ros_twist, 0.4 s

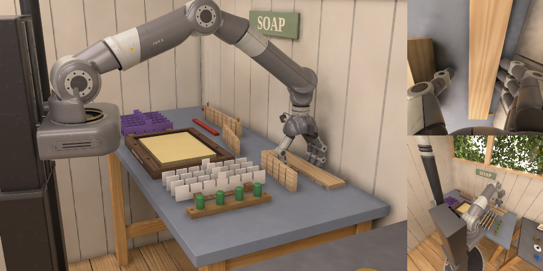R 748 110 24, 1 0 -100, 97 24 1, 96, tips 0 -58 176, 30 62 178, 0 61 178, -30 61 178. Base. Camera 195 -1177 575, 17 94 -31, 98 -18 -2

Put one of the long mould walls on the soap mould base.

twist: {linear: {x: 0.000, y: 0.000, z: 0.000}, angular: {x: 0.00, y: 0.00, z: 0.00}}
gripper: {position: 0.096}
thumb: {thumb_x: 0.000, thumb_y: 0.006, thumb_z: 0.000}
index: {index_x: 0.000, index_y: 0.000, index_z: 0.000}
middle: {middle_x: 0.000, middle_y: 0.000, middle_z: 0.000}
ring: {ring_x: 0.000, ring_y: 0.004, ring_z: 0.000}
cmd_vel: {linear: {x: 0.000, y: 0.000}, angular: {z: 0.000}}
